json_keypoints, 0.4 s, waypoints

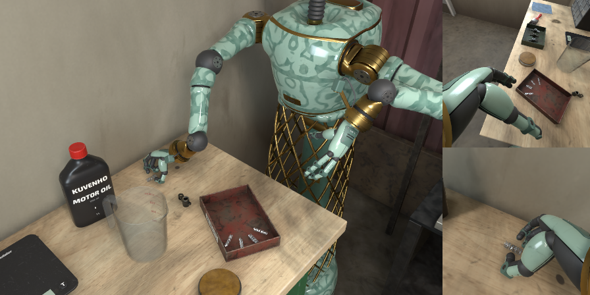R 511 -198 7, 45 -10 -89, -8 -99 7, 18, tips 14 18 90, 14 60 91, 5 36 62. L 354 212 222, 12 -73 -67, -77 -50 40, 81, tips 13 10 103, 18 -89 104, 3 -89 105. Camera 1039 589 825, -57 -55 -61, -69 73 -1
{"right": {"points": [456.7, -186.2, 113.6, 512.5, -179.1, 5.9, 509.3, -216.7, 8.4], "thumb": [14.1, 18.0, 90.3], "index": [13.8, 60.5, 91.3], "middle": [4.8, 36.3, 62.4]}, "left": {"points": [339.0, 299.2, 302.3, 315.2, 186.6, 241.6, 392.6, 236.8, 201.5], "thumb": [12.7, 10.3, 103.3], "index": [17.8, -89.0, 104.3], "middle": [3.4, -89.5, 105.3]}}

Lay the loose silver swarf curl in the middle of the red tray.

{"right": {"points": [456.7, -185.8, 106.1, 512.8, -178.5, -1.4, 509.6, -216.4, 1.1], "thumb": [14.2, 17.8, 90.3], "index": [13.4, 60.6, 91.3], "middle": [4.8, 36.3, 62.5]}, "left": {"points": [339.1, 299.1, 302.2, 315.3, 186.5, 241.4, 392.7, 236.8, 201.4]}}
